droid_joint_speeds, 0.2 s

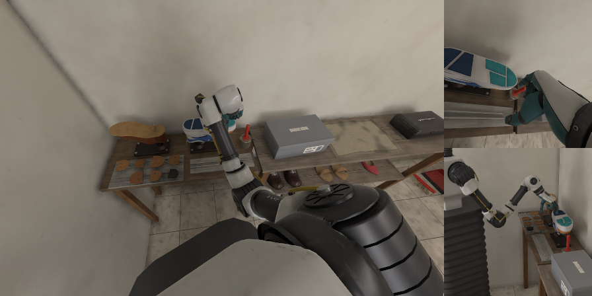R joints 25 5 108 -20 -103 32, 491 -322 273, 0 0 -100, 74 -67 0, 55, tips 15 -1 124, 15 94 126, 6 44 74, -10 40 66, -22 39 60. Torso joints 438. Base. Head -30 52. Camera 57 -42 754, 54 -31 -79, -50 -87 0

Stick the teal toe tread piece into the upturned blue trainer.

[-0.01, 0.04, 0.06, 0.03, -0.08, -0.01, 0.42, 0.000, 0.000, 0.000, 0.000, 0.000, 0.000, 0.000, 0.000, 0.000, 0.000, 0.000, 0.000, 0.000, 0.000, 0.000, 0.000, 0.000, 0.000, 0.00, 0.00, 0.00]
